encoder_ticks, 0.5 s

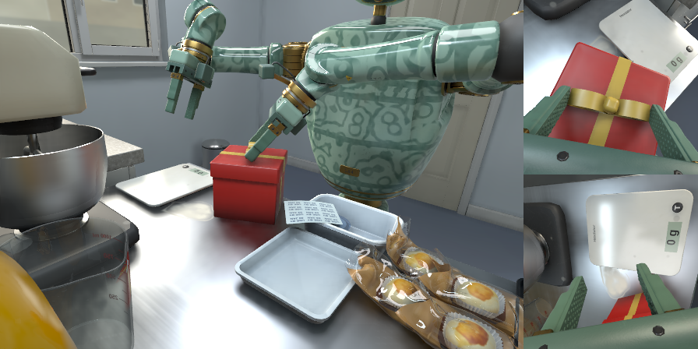R joints 98 59 -68 118 -145 120 -87, 527 -278 194, 37 -3 -93, -91 -22 -35, 60. L joints 111 18 -99 113 -133 63 36, 492 -83 141, 38 -51 -77, -81 -59 0, 92. Torso joints 228. Camera 972 316 327, -73 -57 -37, -63 78 3
3161,2715,1279,3392,403,3412,1055,60,3312,2250,923,3329,537,2761,2453,92,228

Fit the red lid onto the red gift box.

3161,2715,1279,3392,404,3412,1055,60,3304,2247,917,3330,523,2764,2464,91,228
